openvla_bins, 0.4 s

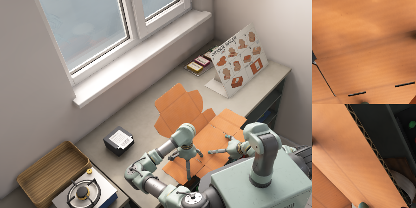R 349 242 1560, -37 20 91, -34 88 -34, 142, tips 0 -80 147, 71 41 146, -67 38 148. L 158 297 1499, 11 71 70, -86 -29 43, 142, tips 0 82 147, 71 -41 147, -74 -41 146. Base. Camera 1291, -13 -70 -70

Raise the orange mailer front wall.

128 127 129 128 128 128 254 128 125 128 128 128 128 124 131 127 127 127 129 128 128 128 242 128 128 128 128 128 128 131 128 129 128 128 128
